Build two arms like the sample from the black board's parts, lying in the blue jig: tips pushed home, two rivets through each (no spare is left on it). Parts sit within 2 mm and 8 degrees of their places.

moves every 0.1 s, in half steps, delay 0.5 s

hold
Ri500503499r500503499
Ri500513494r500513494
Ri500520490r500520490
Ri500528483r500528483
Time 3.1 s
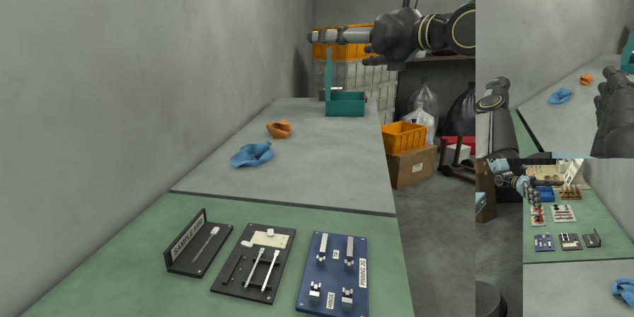C521 R563506444450507586585521548153t500408676i530590678m500590678r470590678e624404327

Ri500522485r500522485
Ri500512491r500512491
Ri500506495r500506495
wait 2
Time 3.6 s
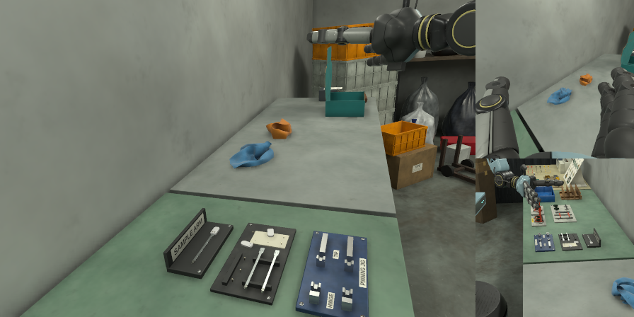C521 R563506444450507586585521548153t500408676i530611668m500590678r470611668e624404327

R497506494498498498500t500504500m500497500
R491516487498496496500t500507500m500493500
R485532474497492492500t500510500m500490500
R480548463493488487500t500510499m500490499
R473560451490484483500t500510499m500490499
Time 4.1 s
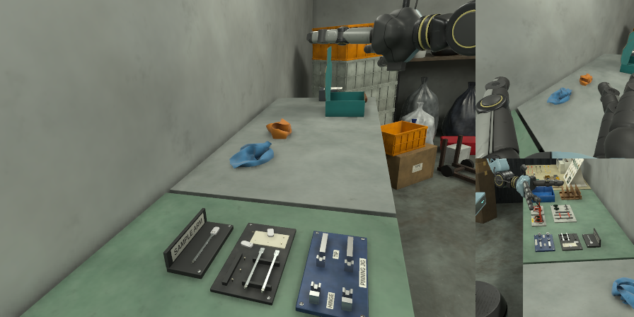C521 R563506444450507586585521548153t500407676i530623658m500590678r470623658e624404327

R468570442490480481500t500508500m500490500
R465576440490478479500t500507500m500490500
R463578439488478479500t500506500m500489500
R465576438488478479500t500507500m500489500
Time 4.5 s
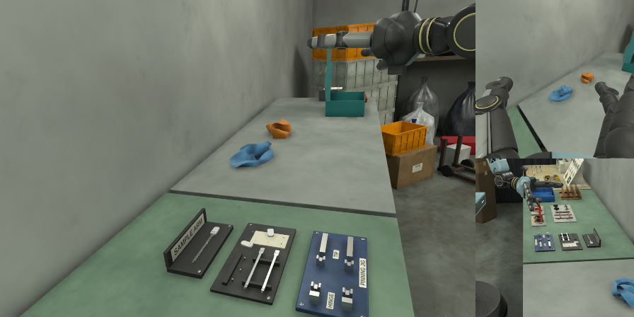C521 R561510441447511584584518551142t500416676i530623658m500581679r470623658e623404327

R465576438488478479500t500507500m500489500
R465576440488478479500t500508499m500489500
R463578439489480477500t500508499m500488500
R463578437489480477500t500509499m500488497
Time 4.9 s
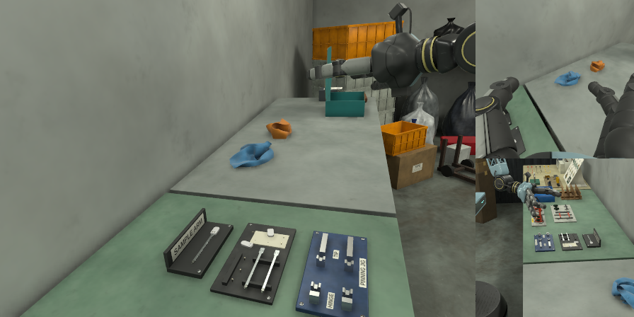C521 R554525429439524575579511561120t500426676i530623658m500568678r470623658e619405329

R463578437488478479500t500509500m500488492
R465576440486478478500t500509500m500489487
R465576440488478479500t500509500m500490485
R463576439488478479500t500509500m500490490
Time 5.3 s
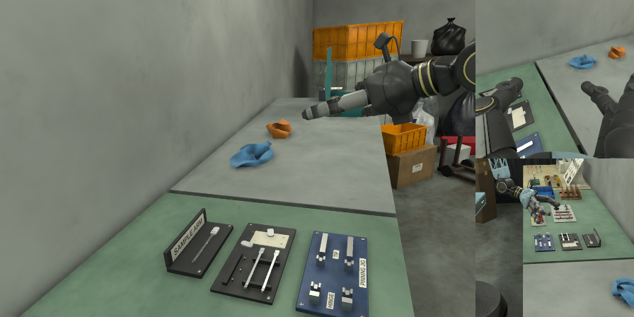C521 R547541416433539563570505571098t500434676i530623658m500555678r470623658e614408332

R461578439488478479500t500510495m500490495e452524511
R462576441489480477500t500511490m500491499e451526508
R463576437489478477500t500512485m500495499e450528512
R464572442488480479500t500511486m500496500
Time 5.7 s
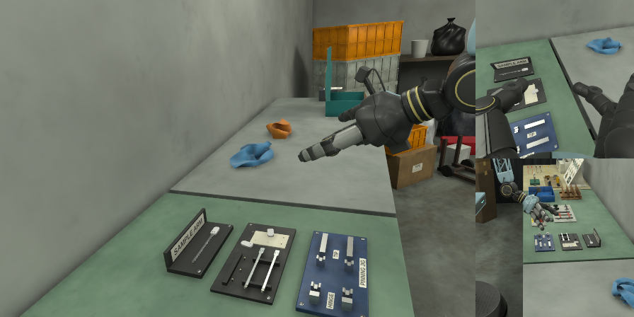C521 R539557403432554550559501580072t500443676i530623658m500538667r470623658e606411336

R468568446490482481500t500510491m500498500
R473554455492484485500t500508496
R480542465493488487500t500506500
R488524481t500505501
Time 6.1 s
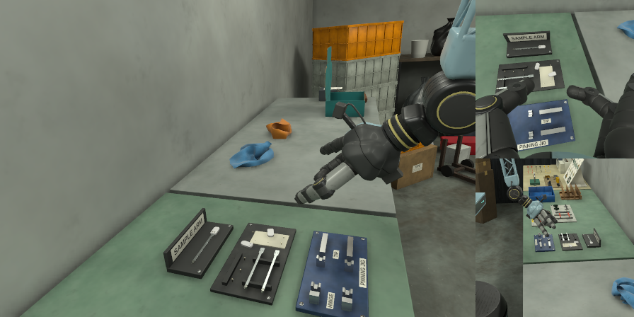C521 R532573390435568535547499588047t500457669i530623658m500527660r470623658e596417338

R495510491498498498500t500504501
hold
hold
R500500500498498498500t500499500
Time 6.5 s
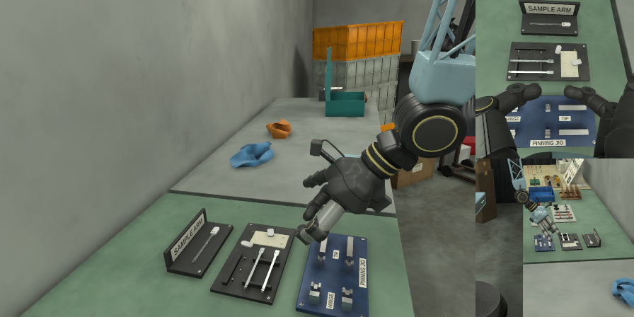C521 R526587380441577523536500593033t500469657i530623658m500525660r470623658e588422341

R496502498498492496500t500503500m500496500
R494500499499486494500t500506500m500493500
R490502501499476490500t500510500m500490500
R490502501497468488500t500509500m500495500
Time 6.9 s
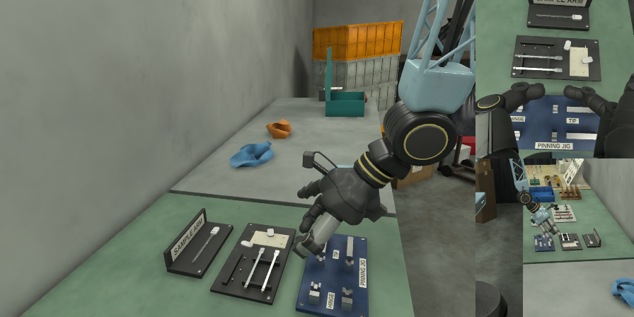C521 R525589378442579521534500594029t500473658i530623658m500525660r470623658e587423341

R492502501497470488500t500503500m500495500
R494500501499478490500t500502500
R494500499501484492500t500502499
R494500497499486494500t500502498i500500499m500495498r500500499
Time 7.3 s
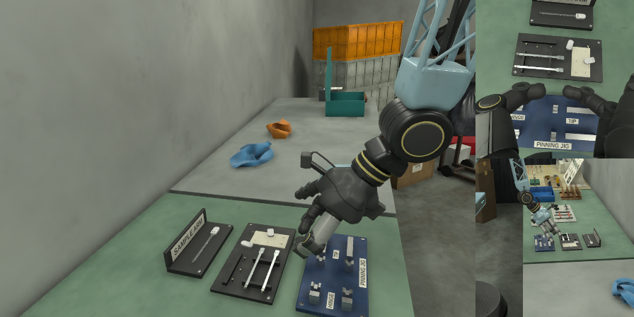C521 R524589378443581517528500596021t500476658i530623658m500520660r470623658e590423345

R494500499498488496500t500500499i500501499m500499500r500501499e523508531
R496502500498488496500t500501500i500503497m500501500r500503497e521508529
R496504496499486494500m500502501e524512535
R496502500501486494500
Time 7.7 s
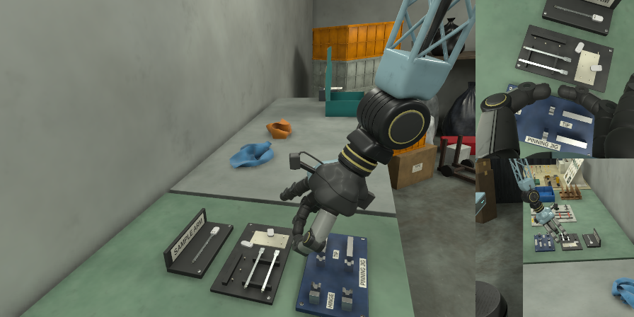C521 R522590377448585506509499600009t500482659i530623658m500514660r470623658e597423353

R494500503503486494500e521510531
R492500501502488496500e487500492
R494500499501488494500e460494461
R496500496501486494500
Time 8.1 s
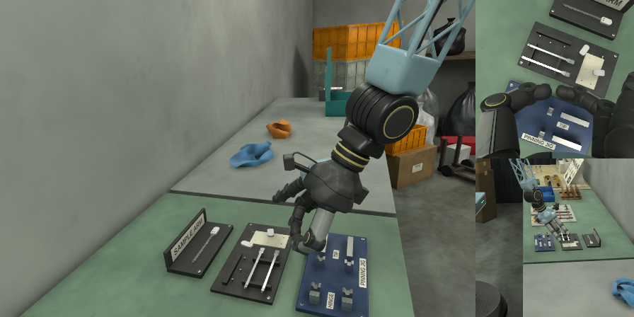C521 R521590377451587501500499600007t500483658i530622660m500513660r470622660e602425359

R496500498501486494500
R496502502501488494500
R494502499501488494500
R496502498503488494500
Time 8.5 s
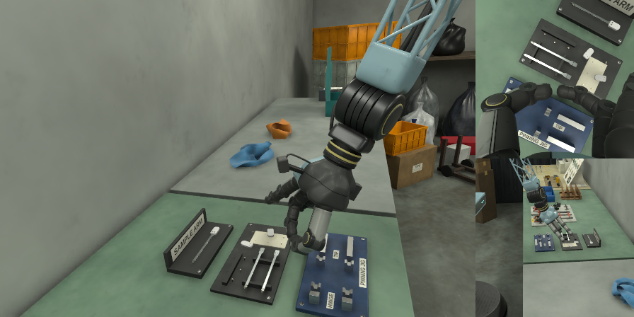C521 R520590378454589498492498600007t500484658i530622659m500513660r470622659e603426362

R496500500503488494500
R494500499503482492500
R489502495505472489500
R484504496508462485500
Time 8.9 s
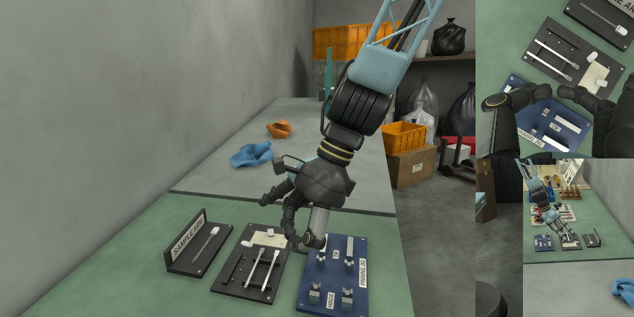C521 R519590377458591494482498598007t500484658i530622659m500513660r470622659e594425353

R481504494512454481500e443516453
R479506494514448480500
R479506494516444482500
R477506493518444484500
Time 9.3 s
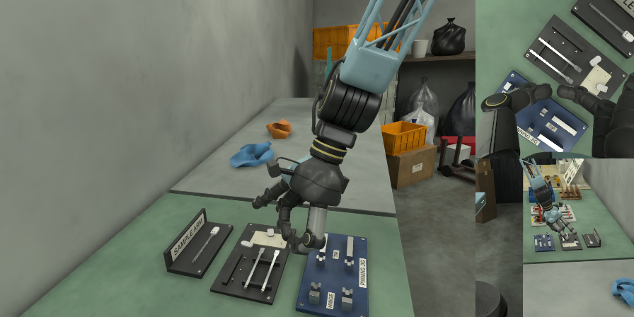C521 R518591377463593491470498595007t500484658i530622659m500513660r470622659e588426347

R479506492520444486500
R479504492522446486500e450518430
R483506492519452490500e449520422
R483508492517460492500e452520424
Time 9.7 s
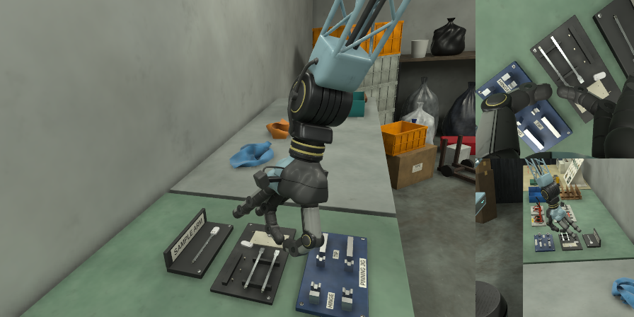C521 R515592376479597489440496580007t500484658i530622659m500513660r470622659e576429338

R491516495513472495500e464520448
R496522498508484499500e473518471
R500520498e483514488
R500508500e492506497
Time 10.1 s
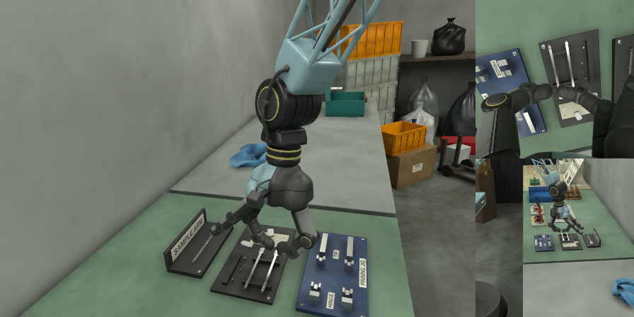C521 R511593374491600496414494550007t500484658i530622659m500513660r470622659e567433325

R500502500e498502500
hold
hold
R500508498
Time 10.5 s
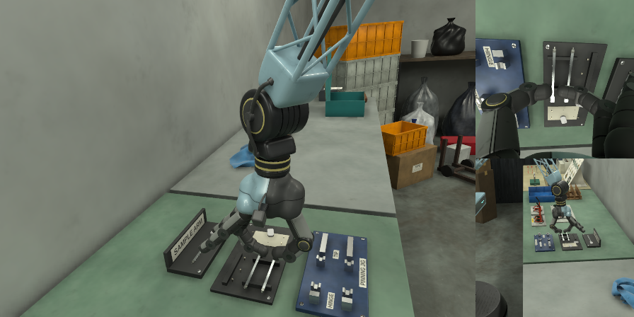C521 R509596373494600502406494533007t500484658i530622659m500513660r470622659e561436318

R498518496
R498524496e481518492
R498522498e479520488
R498516498e483516488
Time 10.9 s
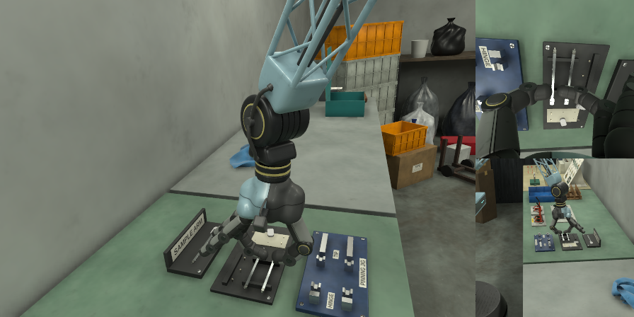C521 R509597374494600502406493534007t500484658i530622659m500513660r470622659e561437318

R500512500e489512491
Re493506493
R500502500
hold
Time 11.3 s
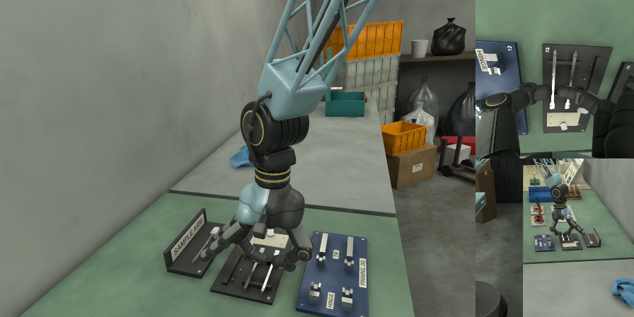C521 R509600373494600502406494534007t500484658i530622659m500513660r470622659e559439318

hold
Rt500501500i500502498m500499500r500502498
Rt500505500m500495500
hold
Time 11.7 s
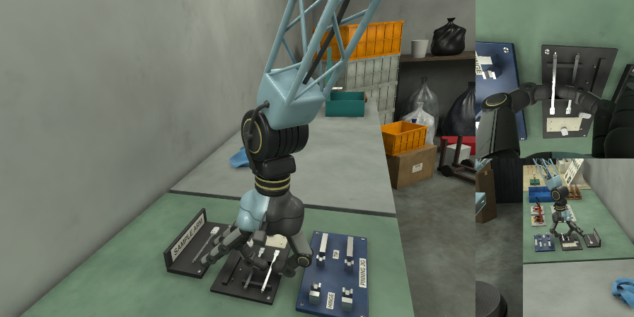C521 R508602373494600502406493534007t500484658i530622659m500513660r470622659e556441316

Rt500505500i500503497m500495500r500503497
Rt500501500
R500490500t500502498i500502498m500495497r500502498
R502476500i500501499r500501499e501494472
R516460498500502498500t500503498i500501499m500495497r500501499e512480463
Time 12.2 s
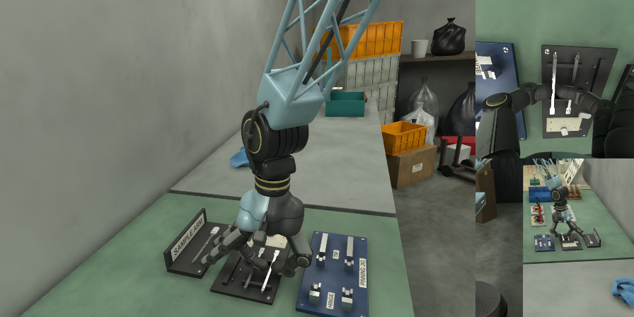C521 R508603373494600502406493534002t500486658i530621660m500511660r470621660e556441316

R535452492i500501499r500501499
R566464487500500496500t500502499
R591484482498500496500
R603498478497500494500r500502498e538464502
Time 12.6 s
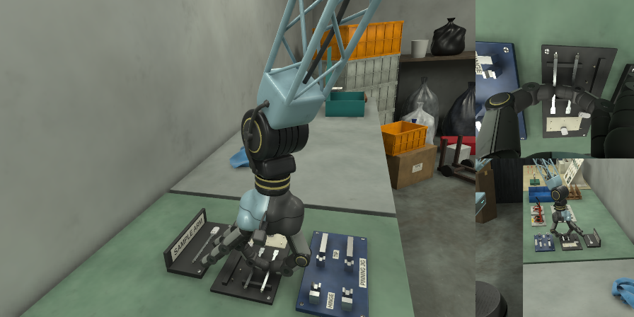C521 R508601373494600502406493534000t500488657i530620661m500508660r470620661e556440314

R605500478497500494500e538466506
R595502481499500494500e531472508
R580506483499500494500e523482507
R553516490e507496509
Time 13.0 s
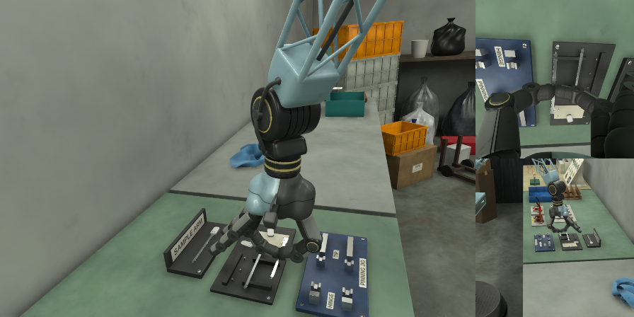C521 R518593371495600502406495534000t500488657i530618663m500508659r470618663e563433310

R527524495e495508511
R508520497e489510509
R502510500500500498500e494506503
hold
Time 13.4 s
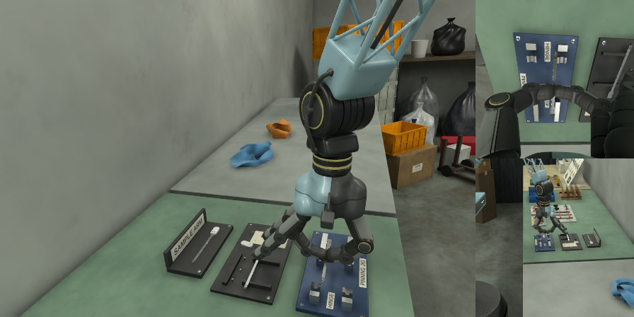C521 R538594367498600501406498534000t500488657i530618663m500508660r470616664e570426312

hold
R498504500
R500508500498500500500
R500512500
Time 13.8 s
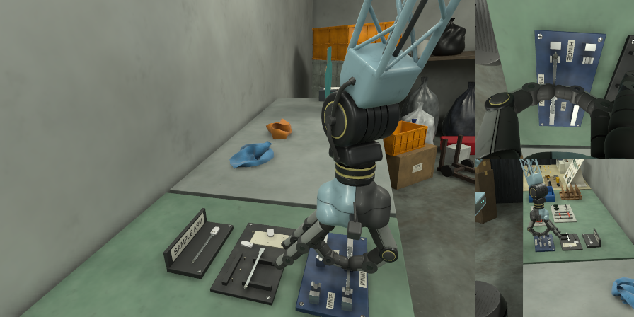C521 R543597365500600500406500534000t500488657i530618663m500508660r470616665e569428313

R500512502
R500508500
R500506500
hold
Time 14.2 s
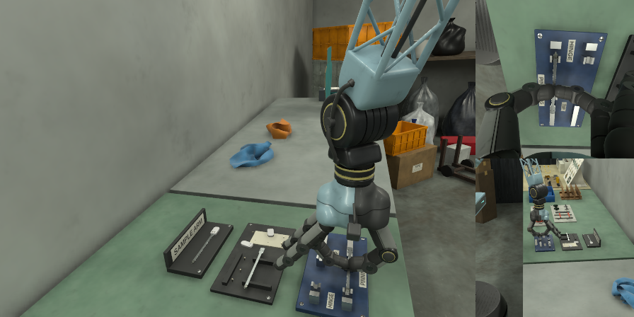C521 R543598365500600501406500534000t500488657i530618663m500508660r470616665e569428314

hold
hold
R500500500i500502498m500497498r500503497
Rt500501500i500501499m500499500r500501499
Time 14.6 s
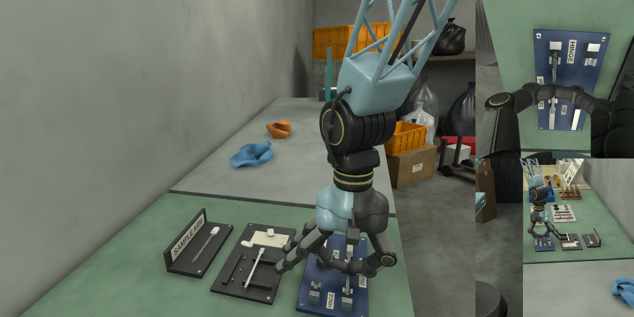C521 R543600366500600500406500534000t500488657i530618663m500508659r470616665e568429315

Rt500499500i500501500m500501500r500501500
hold
Rt500498500m500501500
Rt500495500i500505496m500505500r500506496
Rt500494500i500506495m500507500r500507494
Ri500505496r500507494
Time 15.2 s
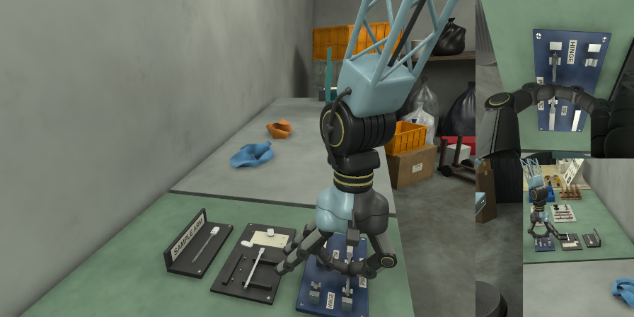C521 R543600366500600500406500534000t500488657i530616665m500508660r470614666e568430315

Ri500503497m500504500
hold
Rr500505496
Ri500504496r500505496
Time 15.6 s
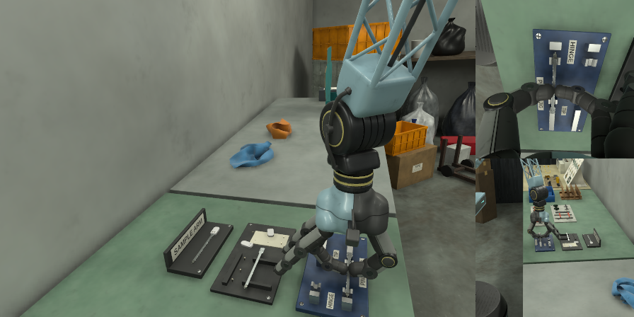C521 R543600366500600500406500534003t500485657i530620661m500511660r470619662e568430315

Rr500503497
hold
Rr500501499
R500498500r500503497
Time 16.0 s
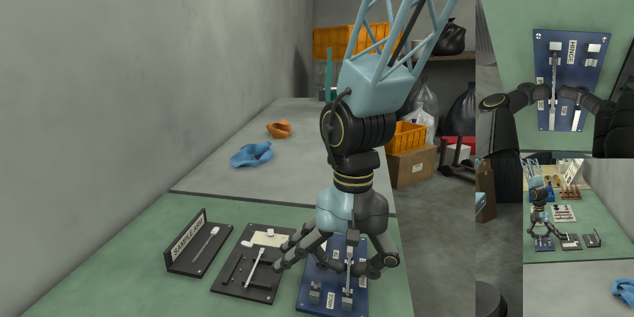C521 R543600366500600500406500534012t500482657i530622660m500516660r470621660e568430315

R500488500
R498476500t500502500i500503497m500498500r500503497
R481466504t500501500m500498499r500502498
R459466509502500502500t500507497i500501499m500489495r500500499
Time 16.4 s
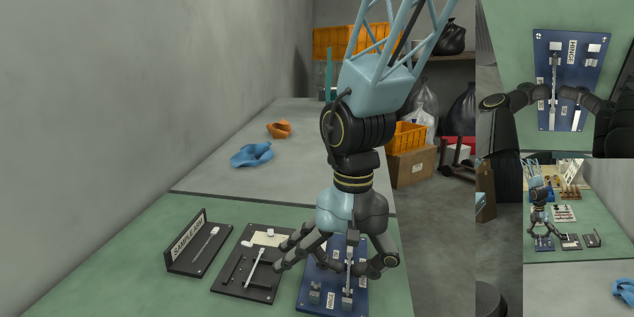C521 R543600366500600500406500534012t500481657i530622660m500516660r470622659e568430315

R431478518t500502500i500504496m500498500r500503497e487508486
R413492522502500504500t500504498i500502498m500494497r500502498
R402500527502500504500t500499502i500505496m500504503r500503497
R401502525502500504500r500503497
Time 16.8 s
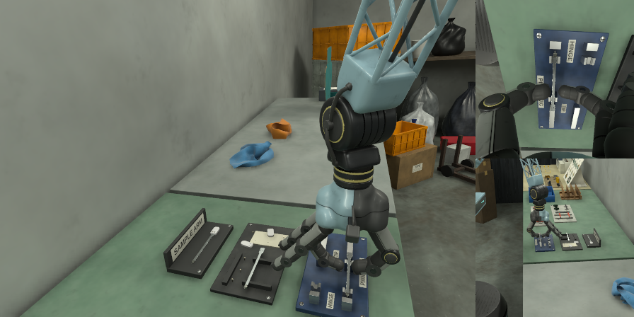C521 R543597366500600500406500534011t500482657i530621660m500516660r470622660e569428312

R403500525501500506500r500503497e464536502
R407502524501500506500i500504496r500503497e469534509
R419502523501500506500r500503497e473530509
R434506515502500504500e475528505
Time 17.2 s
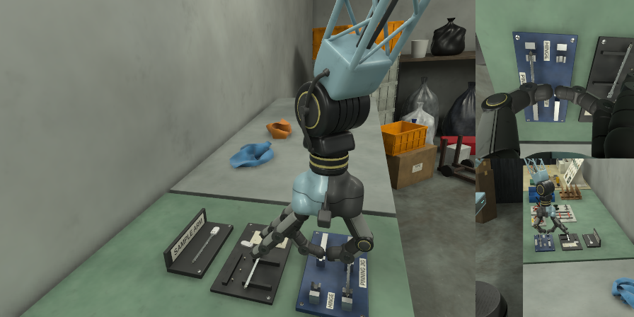C521 R528593369498600501406498534001t500485656i530620661m500510657r470619662e564432310

R459514509i500504496r500505496
R481520506r500506495
R496516504
Rr500505496
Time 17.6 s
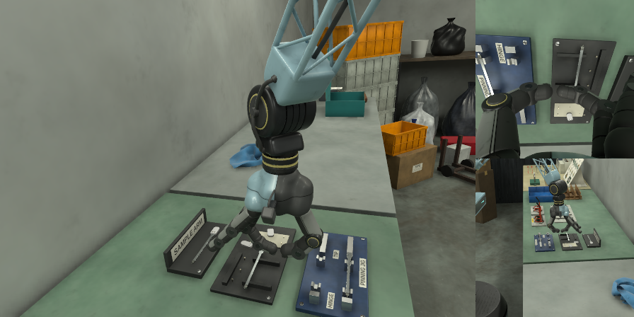C521 R509594375496600501406496534006t500484658i530623659m500513660r470616664e557439310

R500500500r500505496
Rr500505496
R500502500r500504496
R500510498502500502500
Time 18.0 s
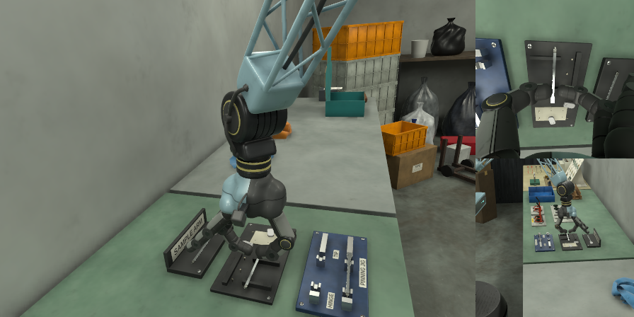C521 R501597376495600502406494534006t500484658i530622660m500513660r470618663e553444312

R500518496r500503497
R501522494r500503497
R498520496
R498514498
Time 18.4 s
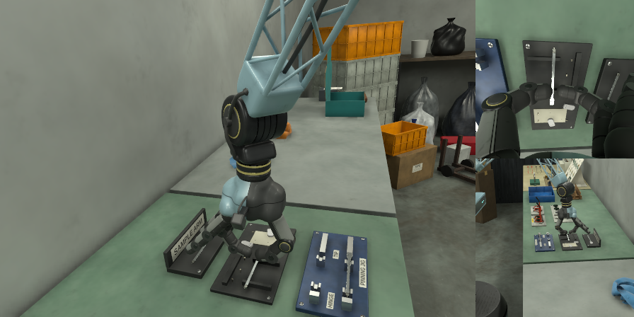C521 R501597376494600502406494534006t500484658i530622659m500513660r470623659e553444312

R500510500r500503497
hold
hold
R500500500r500503497
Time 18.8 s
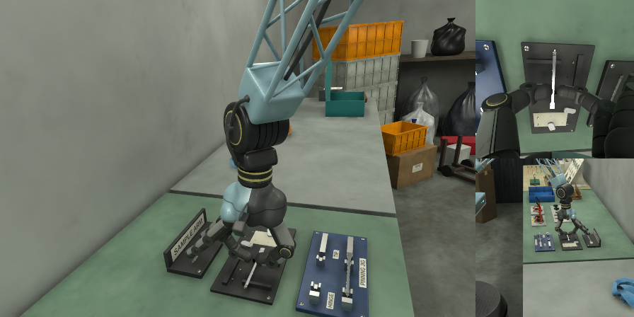C521 R501600376493600503406493534006t500484658i530622659m500513660r470621660e552445312

hold
Rt500502500i500503497m500498500r500506495
Rt500505500m500495500
Rm500495500
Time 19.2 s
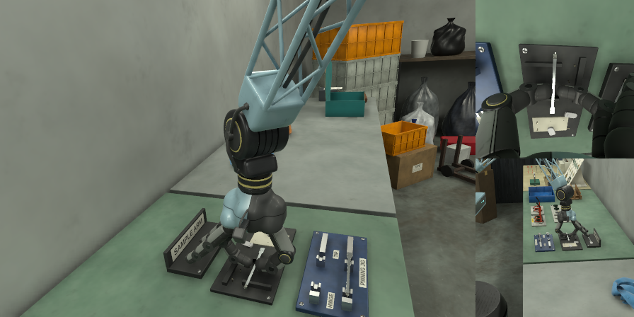C521 R501602376493600503406493534006t500484658i530622659m500513660r470619662e551446312

Rt500505500i500503497m500495500
R500498500t500502498m500495497r500501499
R500488500i500502499r500499501
R502476500t500503498i500501499m500495497r500498502
R514460498e523470495
R531454493i500498502r500498501e533460494
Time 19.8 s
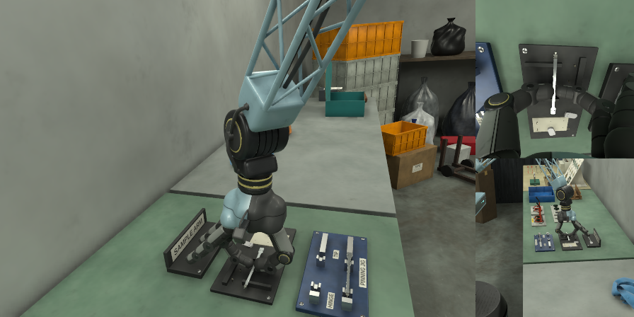C521 R501602376493600503406493534000t500488658i530621660m500510660r470624658e551446312

R557464490498498498500i500496503r500498501e539456496
R582484483498498496500t500502499i500497502e538460498
R597498483498500496500i500499500r500497502e538462502
R595500483498500496500i500499501e536466504
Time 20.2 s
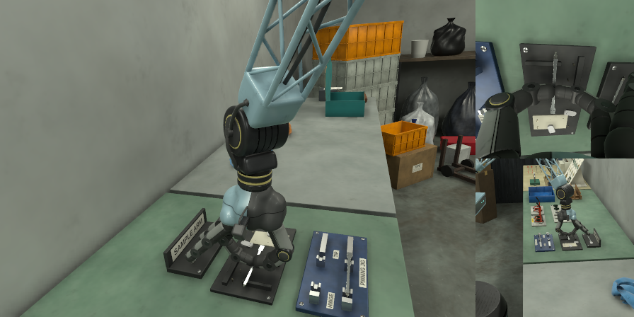C521 R501599376493600503406493534000t500489657i530622660m500508659r470622659e554443311

R582502485498500496500e529472507
R566508487498500496500
R541516493
R519522496
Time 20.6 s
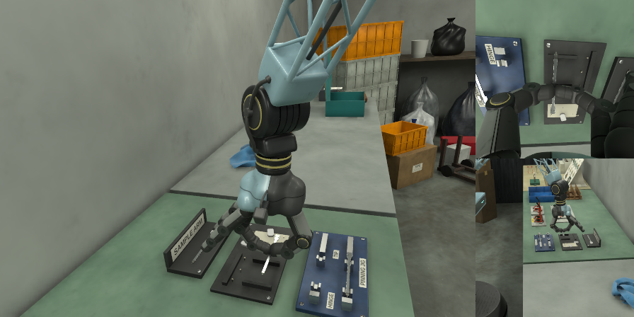C521 R514593373494600502406494534000t500489657i530618662m500508660r470620661e562434311

R506518499
hold
hold
hold
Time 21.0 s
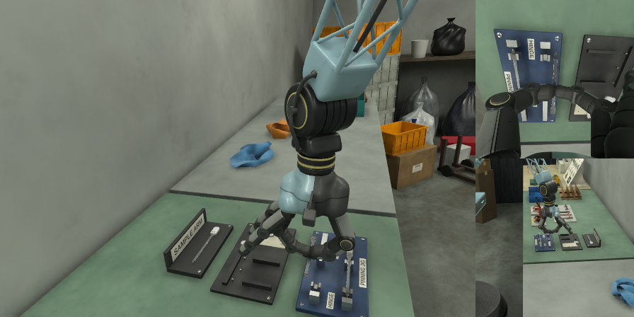C521 R530594370496600501406496534000t500489657i530617663m500508660r470617662e567430313

R498506502
R500510502500502500500
R500514500
R500510500
